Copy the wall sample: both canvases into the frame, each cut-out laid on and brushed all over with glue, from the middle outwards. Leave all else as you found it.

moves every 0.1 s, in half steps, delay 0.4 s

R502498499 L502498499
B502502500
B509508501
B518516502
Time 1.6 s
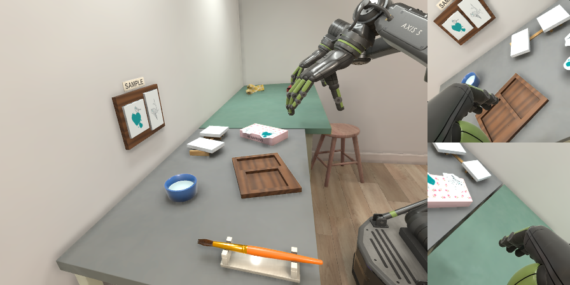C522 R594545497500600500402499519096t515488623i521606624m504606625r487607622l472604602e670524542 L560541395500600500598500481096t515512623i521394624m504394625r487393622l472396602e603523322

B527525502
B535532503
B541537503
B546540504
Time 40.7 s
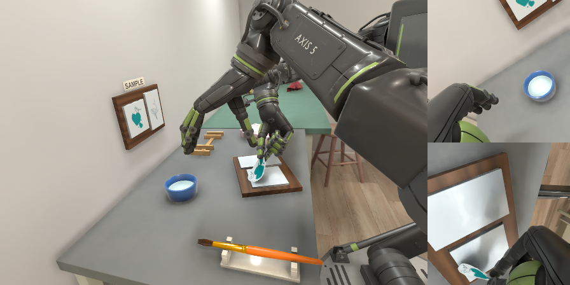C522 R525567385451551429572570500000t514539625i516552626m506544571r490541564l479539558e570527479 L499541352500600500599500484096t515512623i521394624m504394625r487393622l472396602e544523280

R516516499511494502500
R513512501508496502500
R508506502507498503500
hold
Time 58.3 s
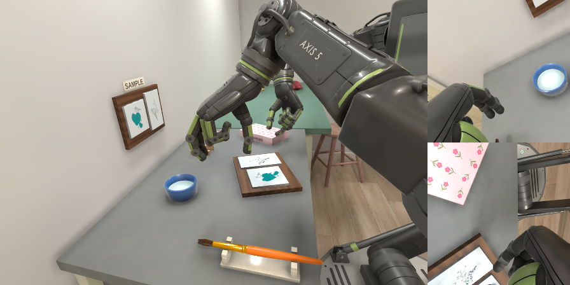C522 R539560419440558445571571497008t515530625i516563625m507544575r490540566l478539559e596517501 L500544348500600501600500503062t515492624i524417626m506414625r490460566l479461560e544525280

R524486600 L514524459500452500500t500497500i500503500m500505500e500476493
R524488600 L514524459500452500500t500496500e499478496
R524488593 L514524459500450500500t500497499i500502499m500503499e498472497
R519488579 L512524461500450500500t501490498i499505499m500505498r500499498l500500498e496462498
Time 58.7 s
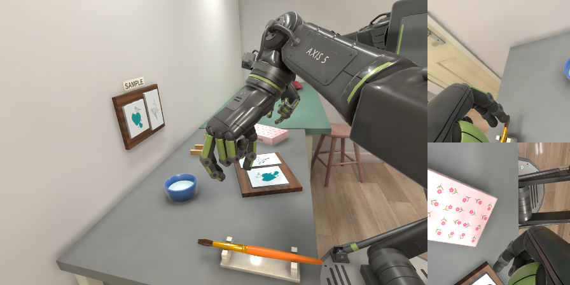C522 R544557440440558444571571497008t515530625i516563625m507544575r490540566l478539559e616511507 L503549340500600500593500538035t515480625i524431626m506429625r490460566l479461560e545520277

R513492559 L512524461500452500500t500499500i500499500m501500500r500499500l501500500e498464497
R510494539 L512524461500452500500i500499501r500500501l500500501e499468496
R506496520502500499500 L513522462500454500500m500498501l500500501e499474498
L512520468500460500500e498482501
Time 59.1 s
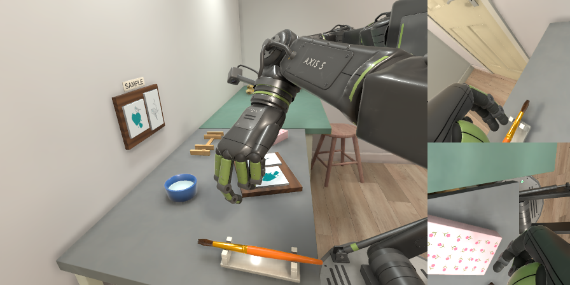C522 R549555462440558444571571497008t515530625i516563625m507544575r490540566l478539559e631505508 L506555332499600500573500568025t515474624i524434625m506433625r490460566l479461560e545515275

R500498500 L508514476499470498500e501492497
L505508482499480498500e500500500
L503506491500488500500e500500500
hold
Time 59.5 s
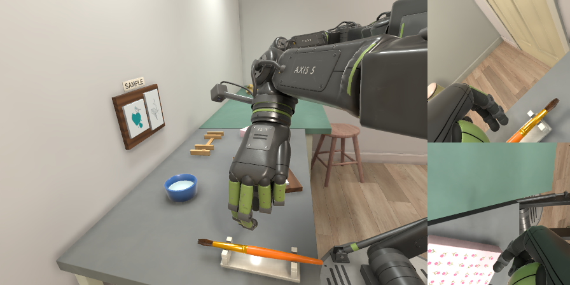C522 R551554471440558444571571497008t515530625i516563625m507544575r490540566l478539559e635503507 L508560324499600500545500589024t515472624i524434626m507434625r490460566l479461560e545508274

hold
hold
hold
hold
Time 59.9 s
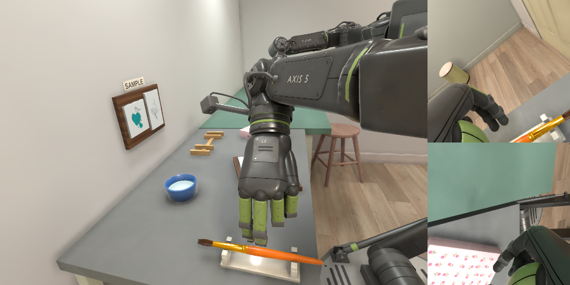C522 R551554472440558445571570498008t515530625i516563625m507544575r490540566l478539559e635503507 L509563320500600500529500596024t515473624i524434626m506434625r490460566l478461560e545507274

hold
L501498497
hold
hold
L502498499
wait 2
L502508499500502500500
L503520501502504499500e501496497
L504536499502504499500e498492501
L504542499500504500500e496494505
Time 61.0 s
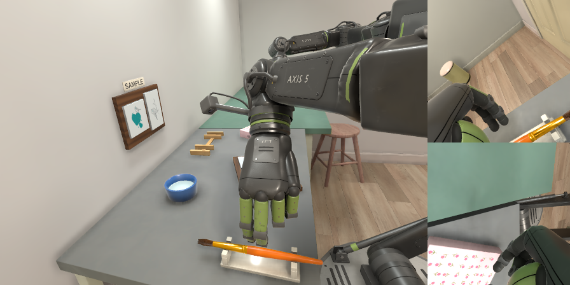C522 R551554472440558445571570498008t515530625i516563625m507544575r490540566l478539559e635503507 L509563320500600500529500596024t515473624i524434626m506434625r490460566l478461560e545507274

L503540501500504500500e494496509
L500534500e496500505
L502522499e498506504
L502512499e498504504
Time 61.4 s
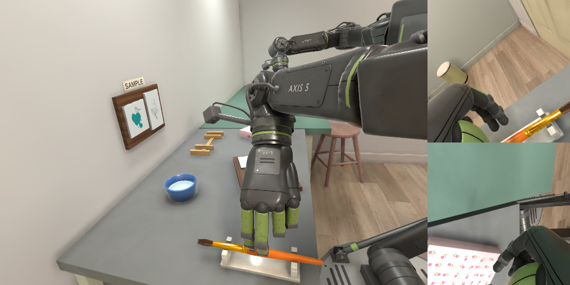C522 R551554472440558445571570497008t515530625i516563625m507544575r490540566l478539559e635504507 L510569320500600500531500595024t515473624i524434626m506434625r490460566l478461560e545506274

hold
hold
hold
hold
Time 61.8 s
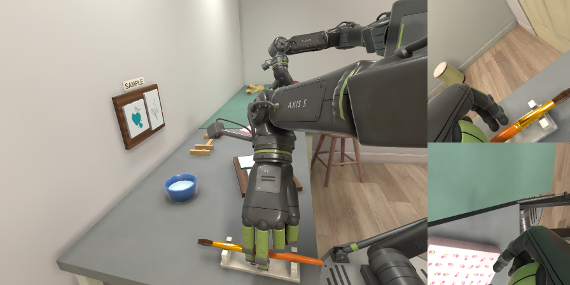C522 R551554472440558445571570498008t515530625i516563625m507544575r490540566l478539559e635503507 L510575320500600500532500595024t515473624i524434626m506434625r490460566l478461560e544506276

Lt500494500i500506500m500505500
hold
Li500507499m500505500
Lt500495500i500507499m500505500
Lt500496500i500506500m500505500
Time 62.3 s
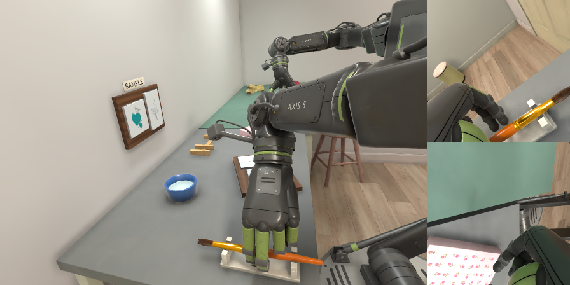C522 R551554472440558445571570498008t515530625i516563625m507544575r490540566l478539559e635504507 L510576320500600500532500595024t515473624i524434626m506434625r490460566l478461560e543506276

Lt500501500i499500500m500505500
Lt500495499i499502499m500501499
Lt501488496i499505498m500503498r500499498l501500498
Lt502481494i499508497m500505497r500500497
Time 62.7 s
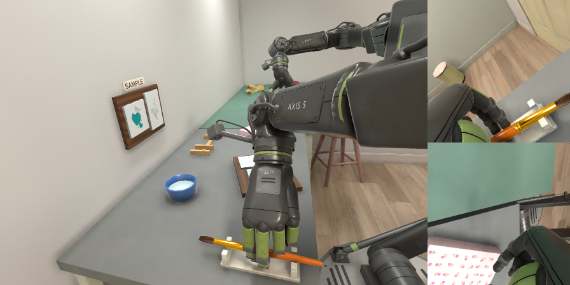C522 R551554472440558445571570498008t515530625i516563625m507544575r490540566l478539559e635504507 L510576320500600500532500595011t515467625i524442626m506441625r490460566l478461560e544506276

Lt502481494i499509497m500507497r500500497l501500497
Li498510496m499508496r500500497
Lr500500497l501500497
Lr500500497
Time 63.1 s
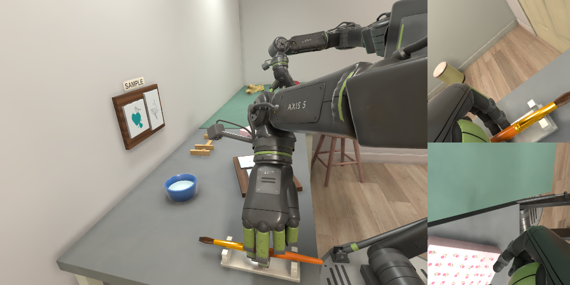C522 R551554472440558445571570498008t515530625i516563625m507544575r490540566l478539559e635504507 L510576320500600500532500595009t515466624i524442626m506442625r490460565l479461559e544506276

Lr500500497l500500498
Lr500499497l500500498
L501498497
L501492497r500499498l500499498
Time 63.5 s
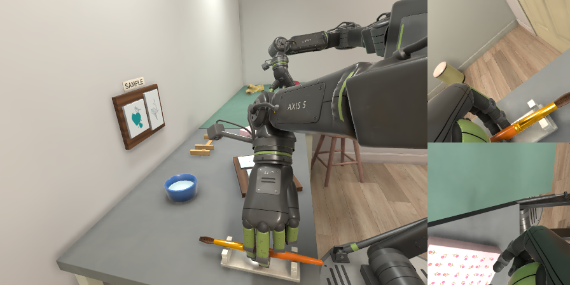C522 R551554472440558445571570498008t515530625i516563625m507544575r490540566l478539559e635504507 L510576320500600500532500595008t515465625i524443625m506442625r490460561l479461556e544506276

L502482499
L500468500500502500500
Re500498500 L497458502497506499500m500507497r499499499l500499499e498470504
L489454509492512498500e489454519
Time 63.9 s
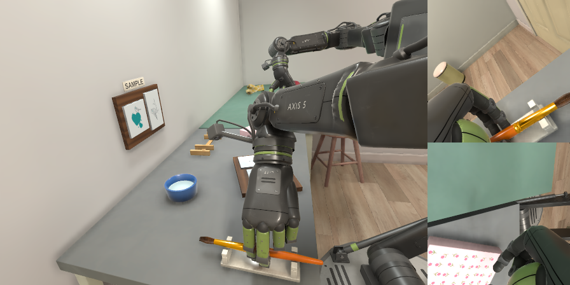C522 R551554472440558445571570498008t515530625i516563625m507544575r490540566l478539559e635504507 L510575320500600500532500595008t515465625i523443625m506442625r490459558l479461553e544506276

L480456521488520496500e481446537
L469464533481532493500r500499499l500499499e475444556
L460472541474542493500e472442569
L455478544471548493500e474456573
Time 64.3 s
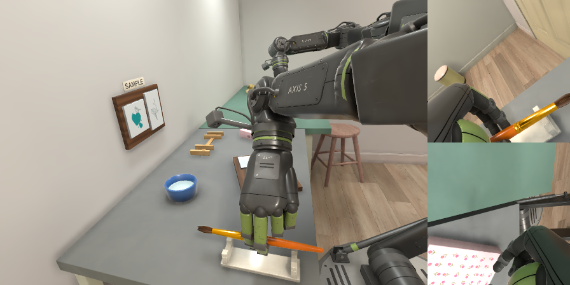C522 R551554471440558445571570498008t515530625i516563625m507544575r490540566l478539559e635504507 L509568321501600498535501594008t515465625i523443625m506442625r490459557l478459552e544503276

L452480547471550493500e477474570
L453482548471550493500e482484563
L455482547471550493500e487482559
L456482546471550493500e491484554
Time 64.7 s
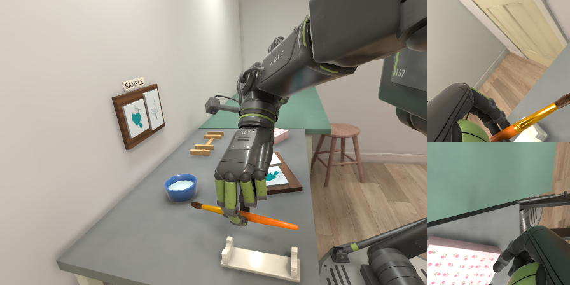C522 R551554472440558445571570497008t515530625i516563625m507544575r490540566l478539559e635504507 L502561328502598482558513580008t515465625i523443625m506442625r490458556l478458551e539491287

L456482546471552493500e492492546
L456482546470552491500e493496541
L456484546470550491500e497490538
L458482545471550493500e498486537
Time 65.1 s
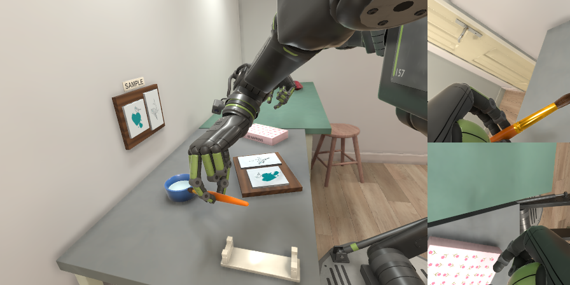C522 R551554472440558445571570498008t515530625i516563625m507544575r490540566l478539559e635504507 L492557337498592460584523549008t515465625i523443625m506442625r490458556l478458551e535486301

L458482545471550493500e501484531
L457482543471552493500e499498520
L457484543471552493500e497510509
L458484542471550493500e499502510
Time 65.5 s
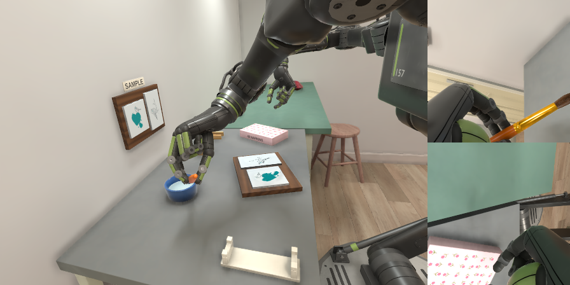C522 R551554472440558445571570498008t515530625i516563625m507544575r490540566l478539559e635504507 L481554347485581444597524509008t515465625i523443625m506442625r490458556l478458551e533484310

L460482541471550493500e501494512
L464482536474546493500e498504501
L470486530478538496500e498510497
L477492520485528496500
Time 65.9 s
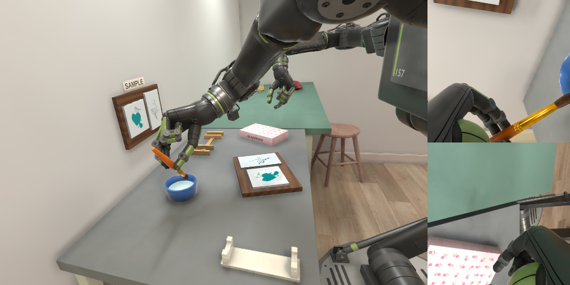C522 R551554472440558445571570497008t515530625i516563625m507544575r490540566l478539559e635504507 L471550357467569436594516468008t515465625i523443625m506442625r490458556l478458551e533483315

L486492512491518497500
L495494503
L500498500500502500500
hold
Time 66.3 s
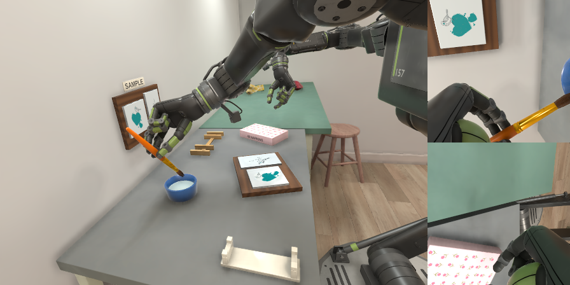C522 R551554472440558445571570497008t515530625i516563625m507544575r490540566l478539559e635504507 L463546365449558436579503439008t515465625i523443625m506442625r490458556l478458551e533484316

hold
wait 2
L502498496
hold
hold
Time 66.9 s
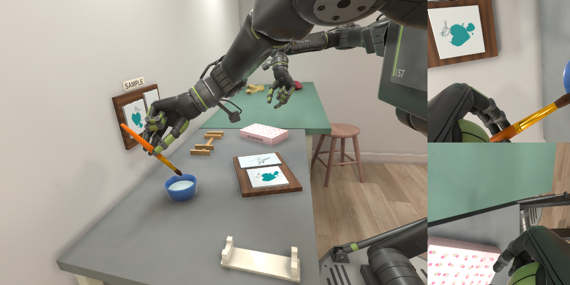C522 R551554472440558445571570497008t515530625i516563625m507544575r490540566l478539559e635504507 L461546366447557438576500435008t515465625i523443625m506442625r490458556l478458551e533484316

hold
L500502500
L498510504
L498526508
L501540509e492534513
L502544506e491546504
L505540504e492542503
L506526501
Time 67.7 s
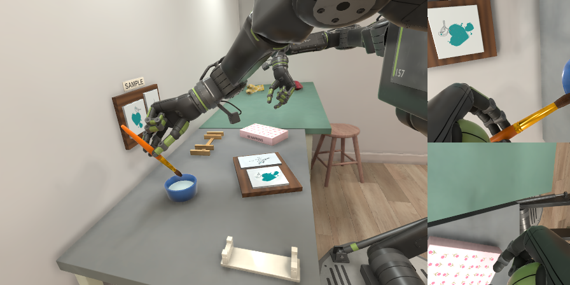C522 R551554472440558445571570497008t515530625i516563625m507544575r490540566l478539559e635504507 L461547367447557438576500435008t515465625i523443625m506442625r490458556l478458551e533485317

L504514499
L501506497
L498502494
L496498493
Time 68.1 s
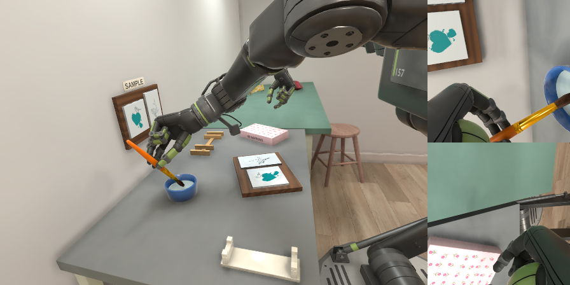C522 R551554472440558445571570497008t515530625i516563625m507544575r490540566l478539559e635503507 L461556368447557438576500435008t515465625i523443625m506442625r490458556l478458551e531493318

L497496492
L499486496
L501474497
L501458497
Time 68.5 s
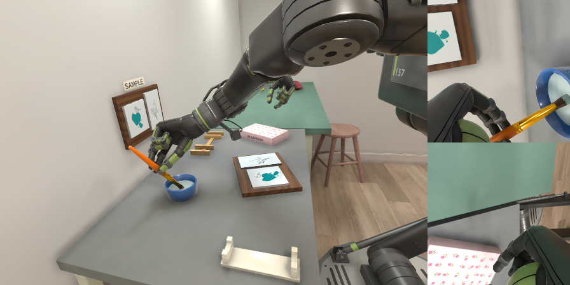C522 R551554472440558445571570497008t515530625i516563625m507544575r490540566l478539559e635503507 L461558368447557438576500435008t515465625i523443625m506442625r490458556l478458551e531494319

L505446497
L521446498e507462493
L542460501
L571476505
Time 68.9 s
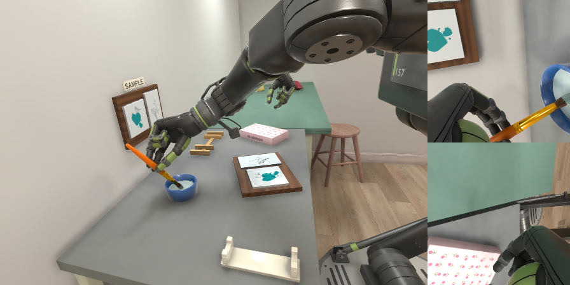C522 R551554472440558445571570497008t515530625i516563625m507544575r490540566l478539559e635503507 L460556368447557438576500435008t515465625i523443625m506442625r490458556l478458551e531493318

L594490507
L604498508e505482504
L607500508e504482514
L608502510e502488518
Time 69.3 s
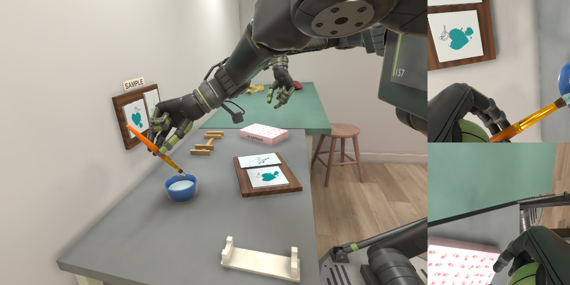C522 R551554472440558445571570498008t515530625i516563625m507544575r490540566l478539559e635503507 L465546368446557438576500435008t515465625i523443625m506442625r490458556l478458551e532486315

L607502508t502482493i499509497m500506498r500499500e500494522
L604502508e500498532
L599504508e500502539
L578518505e498512540
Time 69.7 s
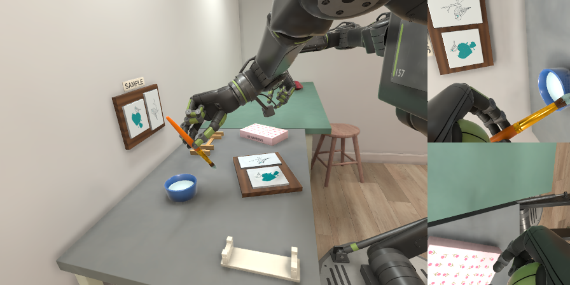C522 R551554472440558445571570497008t515530625i516563625m507544575r490540566l478539559e635504507 L486545370446557438576501435008t515465625i523443625m506442625r490458556l478458551e534482315

L553530503
L526532502
L507526500t503483494m499508497
L502516499
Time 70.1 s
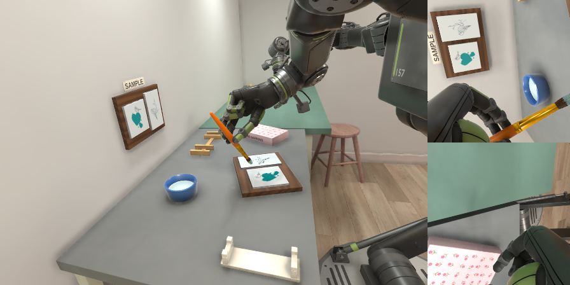C522 R551554472440558445571570497008t515530625i516563625m507544575r490540566l478539559e635504507 L507546372446557438576501435008t515465624i525443626m507441626r490457556l478458551e534481320

hold
hold
hold
L506510494
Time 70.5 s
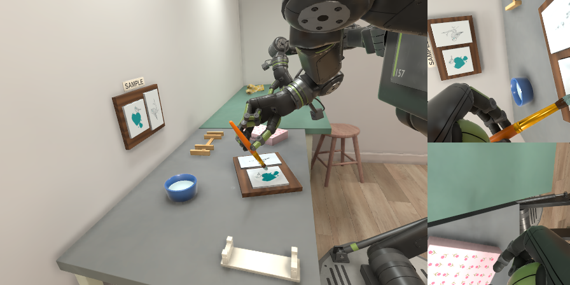C522 R551554472440558445571570497008t515530625i516563625m507544575r490540566l478539559e635504507 L514553372447557438576500435008t515465624i525443626m506441626r490457556l478458551e533486325

L513520491
L524516493
L532504498
L539500500
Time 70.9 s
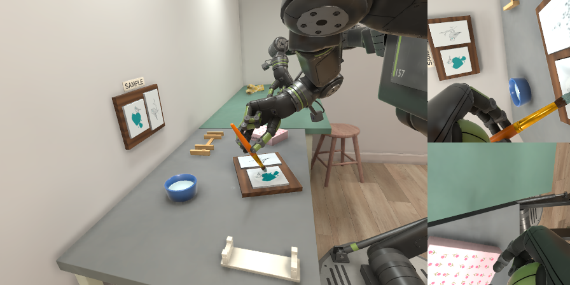C522 R551554472440558445571570498008t515530625i516563625m507544575r490540566l478539559e635504507 L514553372447557438576500435008t515465624i525443626m506442626r490457556l478458551e532486325

L542496501
L533486499e502494518
L512476499
L468484495
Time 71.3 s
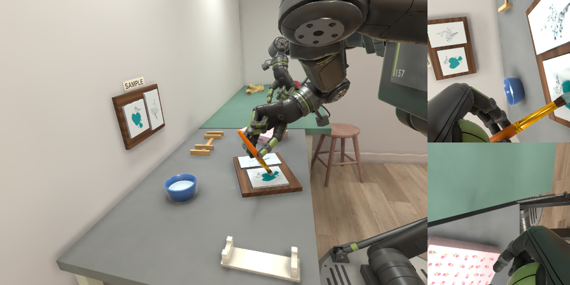C522 R551554472440558445571570498008t515530625i516563625m507544575r490540566l478539559e635504507 L519556372447557438576500435008t515465624i525443626m506442626r490457556l478458551e532489327

L433500494
L447512492
L482516495
L512512492
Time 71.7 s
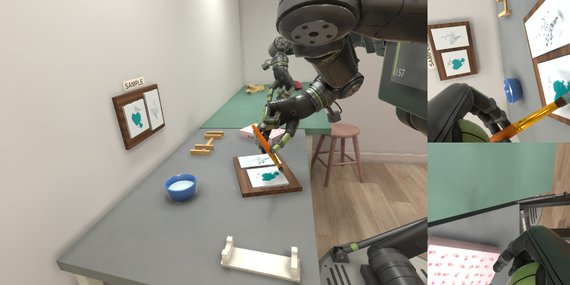C522 R551554472440558445571570497008t515530625i516563625m507544575r490540566l478539559e635503507 L525554372447557438576500435008t515465624i525443626m506442626r490457556l478458551e532488330

L524504489
L530498484e501498504
L531496482e502494506
L524486486
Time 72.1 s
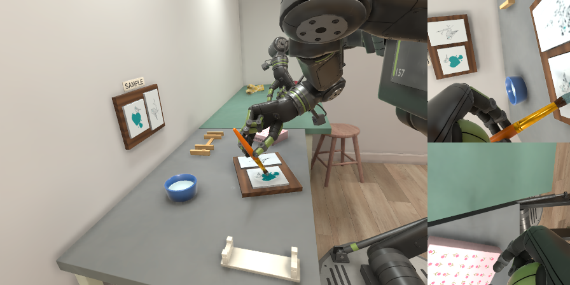C522 R551554471440558445571570498008t515530625i516563625m507544575r490540566l478539559e635503507 L515556371447557438576500435008t515465624i525443626m506442626r490457556l478458551e532488325

L510476493
L478482510
L451498523
L460512520
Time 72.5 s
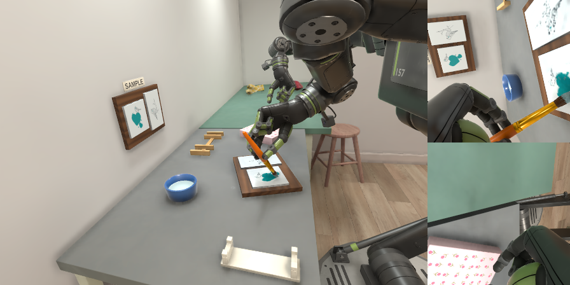C522 R551554472440558445571570497008t515530625i516563625m507544575r490540566l478539559e635503507 L521556368447557438576500435008t515465624i525443626m506442626r490457556l478458551e532488325

L489518509
L517512508
L534504511
L543500517
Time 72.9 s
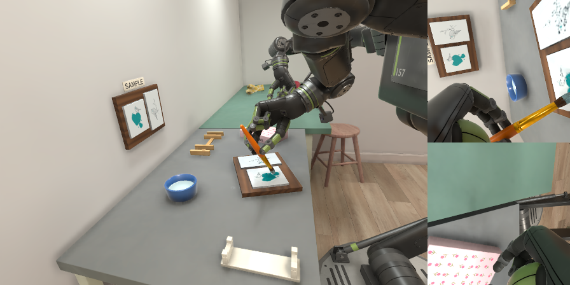C522 R551554472440558445571570498008t515530625i516563625m507544575r490540566l478539559e635503507 L517554370447557438576500435008t515465624i525443626m506442626r490457556l478458551e532487325

L542496520i497510496m500508495
L531486513e505494526
L518476505e505484511
L508480502e502488503
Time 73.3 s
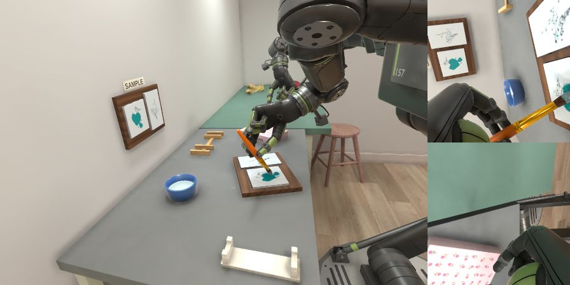C522 R551554472440558445571570498008t515530625i516563625m507544575r490540566l478539559e635503507 L519557373447557438576500435008t515465624i525443626m506442626r490457556l478458551e532490328

L503490498e502494506
R501498497 Le501498504
hold
hold
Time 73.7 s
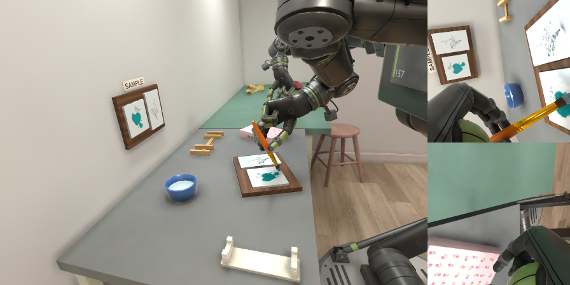C522 R551554472440558445571570497008t515530625i516563625m507544575r490540566l478539559e635504507 L525554376447557438576500435008t515465624i524443625m507442625r490457556l478458551e533489333

hold
L496486498
L488474496
L464470493
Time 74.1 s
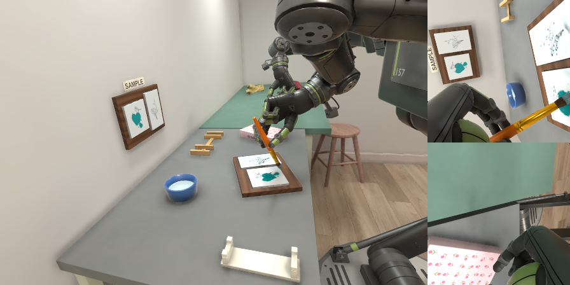C522 R551554471440558445571570498008t515530625i516563625m507544575r490540566l478539559e635503507 L526553376447557438576500435008t515465624i524443625m507442625r490457556l478458551e533489333

L437474489
L413482486
L402490484e501488451
L398494484e501492458
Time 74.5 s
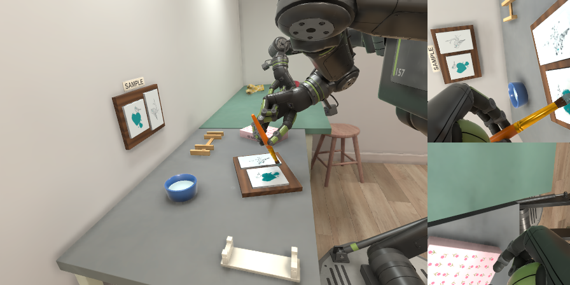C522 R551554471440558445571570497008t515530625i516563625m507544575r490540566l478539559e635503507 L524551376447557438576500435008t515465624i524443625m507442625r490457556l478458551e533487332

L398496484e501498466
L397494482e500502471
L398496481e499506477
L400494483t502483494m499507497e498508487
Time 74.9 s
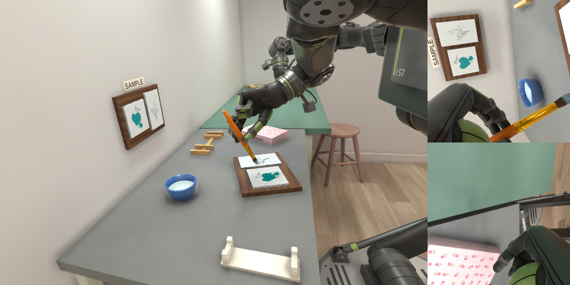C522 R551554471440558445571570498008t515530625i516563625m507544575r490540566l478539559e635504507 L507547374447557437576500435008t515465624i524443625m507442625r490457556l478458551e533483322

L401498485
L405500484
L416506486
L443522495
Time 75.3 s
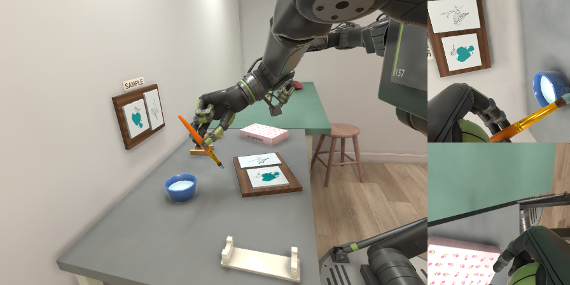C522 R551554471440558445571570497008t515530625i516563625m507544575r490540566l478539559e635503507 L485546371447557437576500435008t515465624i524443625m507442625r490457556l478458551e533483316

L474540501e493528519
L493548504e495526518
L503544505
L507532503
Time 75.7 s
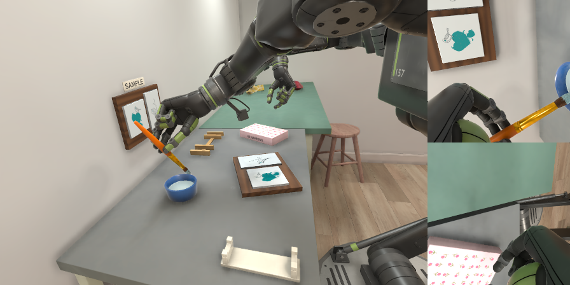C522 R551554471440558445571570497008t515530625i516563625m507544575r490540566l478539559e635504507 L465546368447557437576500435008t515465624i523443625m506442625r490457556l478458551e532487315

L504518499
L501506497
L498500494
L497498492
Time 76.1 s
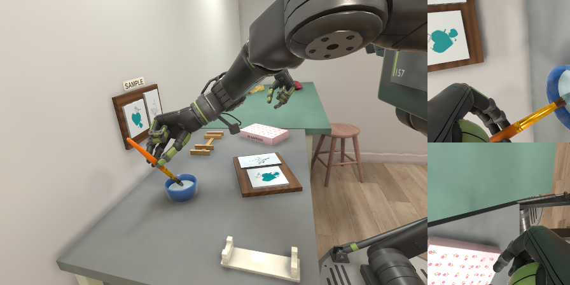C522 R551554472440558445571570497008t515530625i516563625m507544575r490540566l478539559e635504507 L461556369447557438576500435008t515465624i523443625m506442625r490457556l478458551e531493318

L498496494
L499488496
L501474497
L501456497
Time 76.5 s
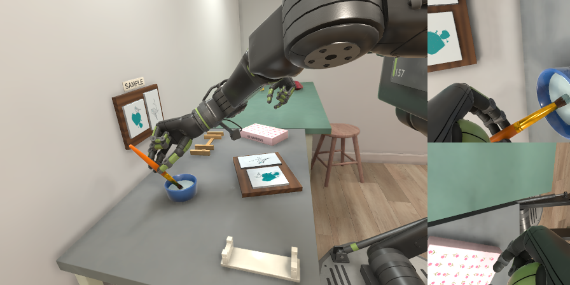C522 R551554471440558445571570497008t515530625i516563625m507544575r490540566l478539559e635504507 L461558368447557438576500435008t515465624i523443625m506442625r490457556l478458551e531495318

L503444498
L522448500e507462493
L546460500
L574478503
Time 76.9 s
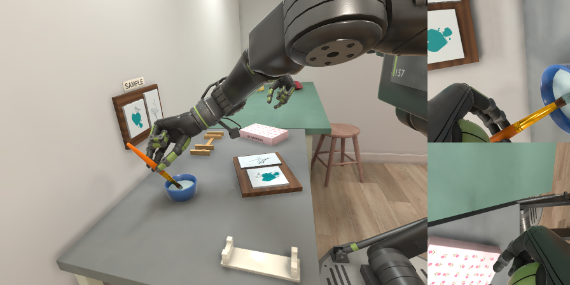C522 R551554471440558445571570497008t515530625i516563625m507544575r490540566l478539559e635504507 L461556368447557438576500435008t515465624i523443625m506442625r490457556l478458551e531494317

L594492504
L605498506e505480504
L608500507
L609502509
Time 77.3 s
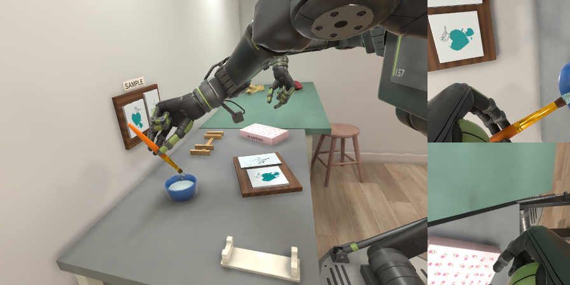C522 R551554471440558445571570497008t515530625i516563625m507544575r490540566l478539559e635503507 L465546368446557438576500435008t515465624i523443625m506442625r490457556l478458551e532487315

L608502507e501494526
L605502506e501494533
L601504507e498500537
L580518504e496512537
